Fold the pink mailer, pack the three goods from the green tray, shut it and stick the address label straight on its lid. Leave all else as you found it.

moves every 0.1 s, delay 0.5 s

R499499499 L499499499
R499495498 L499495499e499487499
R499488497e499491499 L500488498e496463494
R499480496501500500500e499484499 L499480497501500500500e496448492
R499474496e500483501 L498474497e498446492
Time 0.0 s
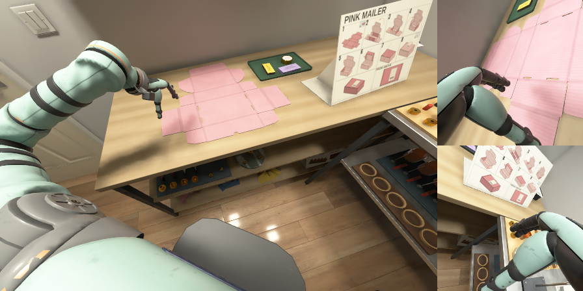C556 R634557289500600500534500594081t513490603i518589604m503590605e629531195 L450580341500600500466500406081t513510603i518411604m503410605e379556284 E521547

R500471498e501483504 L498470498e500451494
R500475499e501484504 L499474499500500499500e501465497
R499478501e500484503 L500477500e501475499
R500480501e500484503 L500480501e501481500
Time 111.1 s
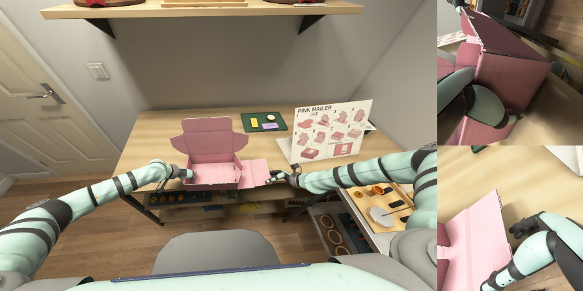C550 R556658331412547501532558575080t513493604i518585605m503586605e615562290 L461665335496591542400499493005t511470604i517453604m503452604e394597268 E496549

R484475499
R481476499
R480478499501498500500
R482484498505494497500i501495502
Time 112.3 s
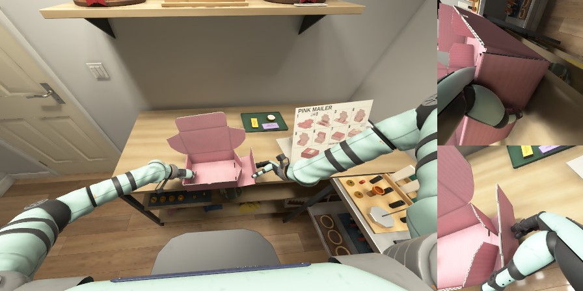C550 R537636327417555497527546584081t513493604i517588605m503586605e605541301 L462665335498590543400501494005t511469603i517451604m503451604e394597267 E496549

R500501498515483488500i501499500e504504497
R500500499515483488500i501500500e505505496
R501500500515483488500i501501500e504506496
R501500501515483488500i501502500e504502497
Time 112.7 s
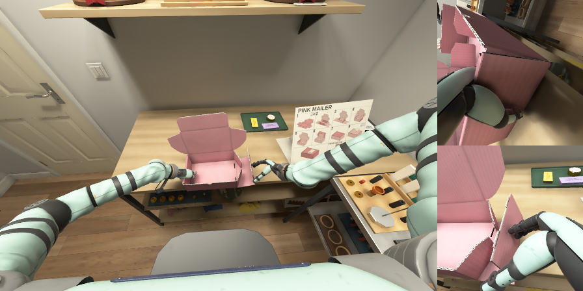C550 R537637326429570492510521597079t513493604i518583606m503586605e606542300 L461665335497590542400500493005t511469604i517452604m503451604e394597267 E496549

R501499501515483488500i501502499e503503497
R501499501515483488500i501502499e503503497
R501499501515483488500i501503499e503503497
R501498502514484488500
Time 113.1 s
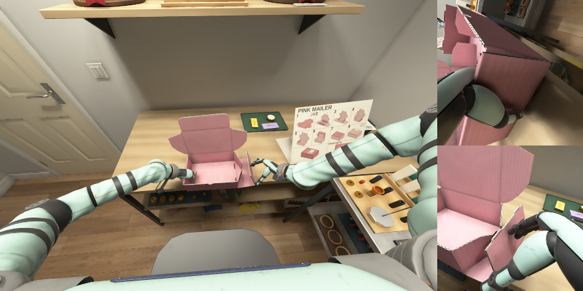C550 R538638325445584494486498599079t513493604i518582606m503586605e608544299 L461665335496590542400499493005t511469604i517452604m503451604e394597267 E496549

R500497503514484489500i500505498e501500499
R497497504513483491500i500505498e503504497
R494496504511483493500i500505498e501502499
R488495504507482496500i500503499m501501500e500503500
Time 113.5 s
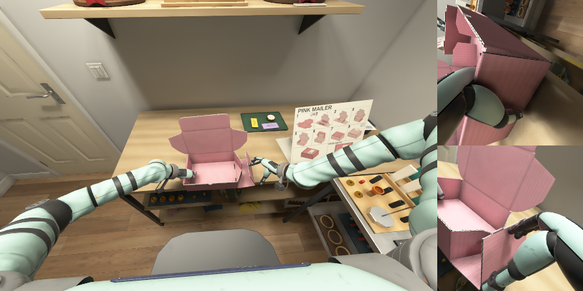C550 R539639326462593503459480589079t513493604i518582606m503586605e609545297 L461665335496590542400499493005t511469604i517452604m503451604e394597267 E496549

R483496505503482500500i500502499e500509500
R482498505501482502500e501514499
R482499505501482502500e502521497
R482503506501484501500e494516505
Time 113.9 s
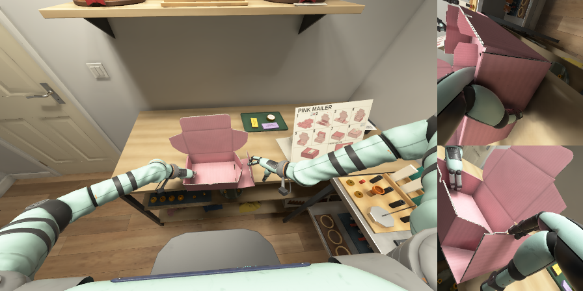C550 R540638328475596516435471570079t513493604i518583606m503585605e610545297 L461664335496590542400499493005t511469604i517452604m503451604e394597267 E496549

R481507506501485501500t500502501e477501521
R480511504501485502500e462494531
R480515504500485502500e459496529
R483518506500484501500t500505501 Lt502489496
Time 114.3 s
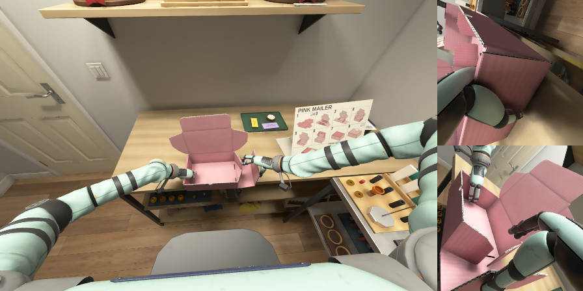C550 R533637330472595515418468547080t513492604i518583606m504585605e610549297 L461665335496590542400499493005t511469604i517452604m503451604e394597268 E496549

R487519505500484501500 Lt502488496
R492511502500489501500t500505501
Rt499504502 Li500504499
R498500499501500500500 Li500503499
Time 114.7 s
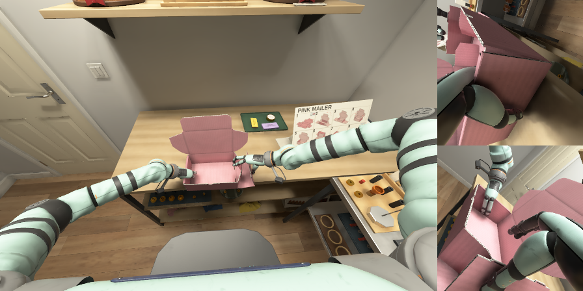C550 R525641333467594509409466525081t513490603i518582606m504585605e601551304 L461665335495591542400499492005t511470604i517452604m503451604e394597268 E496549

hold
Rt498507502
R499496500t499507502i500503499m500498500e505502498
R500480500t499505502m500499500e513489495
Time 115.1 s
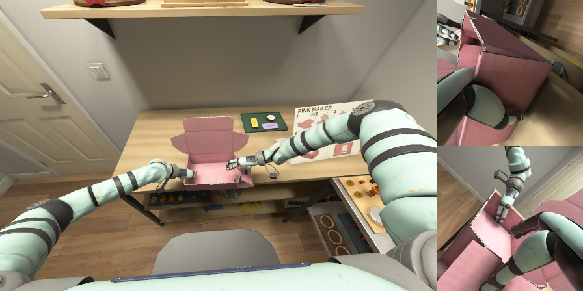C550 R520648334464593501407464505081t514490603i518582606m504585605e586553312 L461665335494591542400497492006t510472604i517454603m503453603e394597267 E496549

R502463500499501501500t499508502i500501500m500498500e515474494
R507461499496504502500t500511502i500497500m500497500 Lt503486495
R515469497492509503500t500509502 Lt503487496
R524481496486516504500t500503501i500500499m500499500e526489484
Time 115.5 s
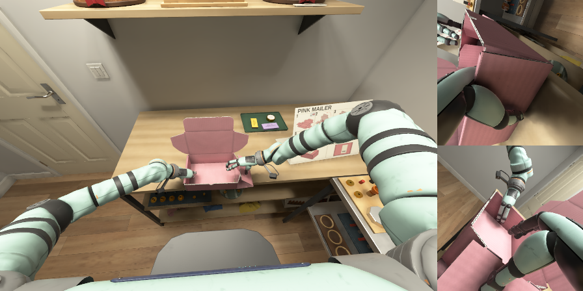C550 R519649334465594502407465505081t514490603i518582606m504585605e586553312 L461665336494591542400497492006t510472604i517454604m503453603e394597268 E496549

R532490496480522504500t500503500i500499500m500497500e530497481
R535493496478524505500t500502500m500498500e529499479 Lt502489496i500505498
R534494497478524505500t500503500m500498500e526499479
R531495499478524505500t500503500i500498500m500498500e524501479
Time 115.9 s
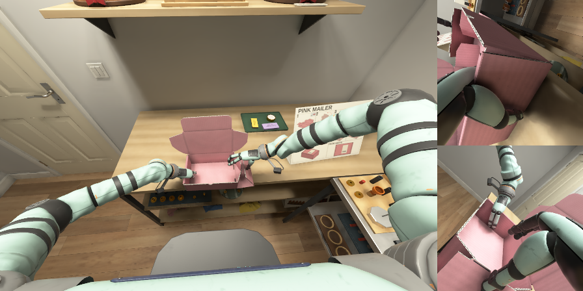C550 R522637334464593500407464508073t513497605i518581607m504583605e592545309 L461665335495591542400498492005t511471604i518453604m503452604e394597267 E496549

R528496500478524506500t500497498i500500499m500495500e520501481
R522498499478524506500t500501498i500495499m500494500
R515502499479524505500t500504499i500493499m500493500
R509505500479525506500t500508500i500491500
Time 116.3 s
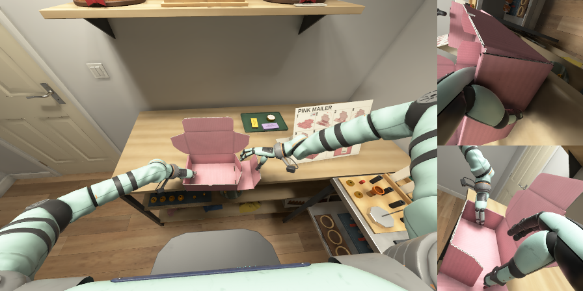C550 R534631333457590487417467545065t513503606i518579606m504580605e604541301 L461665335496591542400499493005t511470604i518453604m503451604e394597267 E496549

R505507501479525506500t500505500i500491500m500495500
R503508502480525506500i500496500m500495500
R502509502480525506500t500504500i500495500m500495500
R503509503480525506500i500495500m500495500
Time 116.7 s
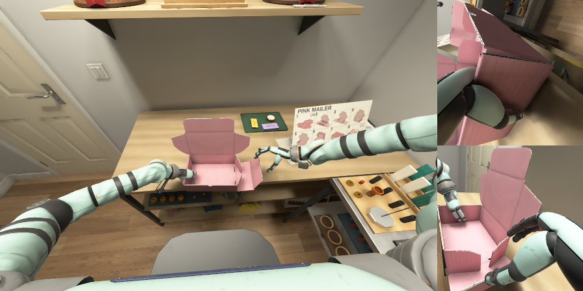C550 R546630333444579476443483580061t513503605i518577606m504576605e613541294 L461665335496591542400499493005t510470604i518453604m503451604e394597268 E496549

R504509504480525506500t500506500i500494500m500495500
R505510504480525506500t500504500i500495500m500495500
R505511504480524506500t500504500i500495500m500495500 Lt504488496m500503499
R503517505483520505500t500505500m500495500
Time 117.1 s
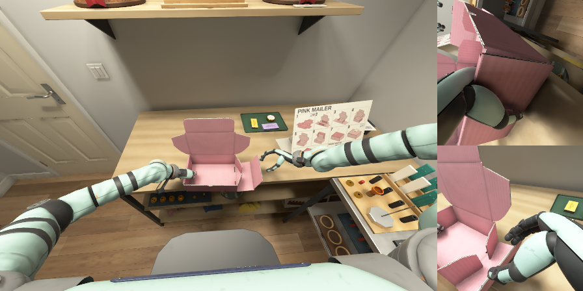C550 R549633333428566477478510597046t513510605i517566606m504569605e616544291 L461665335496591542400499493005t510470604i518453604m503451604e394597268 E496549

R501524505488515504500t500505500i500495500m500495500
R498533504494509502500t500506500m500495500
R496540504498503500500t500506500i500496500m500495500
R494541504t500506500m500495500e485536509
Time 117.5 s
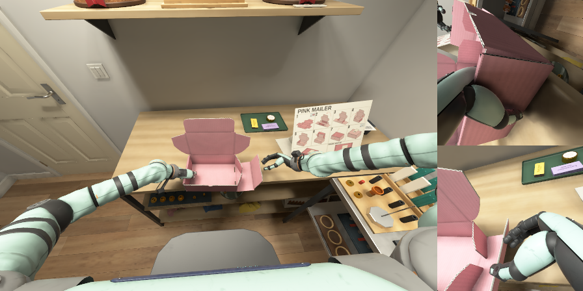C550 R550637336416553489513540591035t513515605i517560606m504563605e617548289 L461665335496591542400499493005t510470604i518453604m503451604e394597268 E496549

R492538503t500504499i500496499m500499499
R484523501t500508498i500494498m500497499
R477507500t500501500i501500500m500499500
R474502498
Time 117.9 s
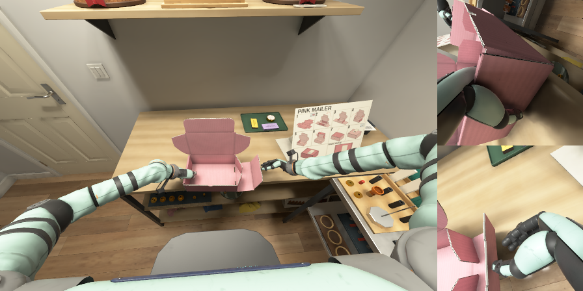C550 R550648338411546499529558576024t513520605i517555606m504557605e613555293 L461665335496591542400499493005t511470604i518453604m503452604e394597268 E496549

R473500498i500503501m499503502
R476495496m499505502
R480490495t500498500
R485486496m499504501
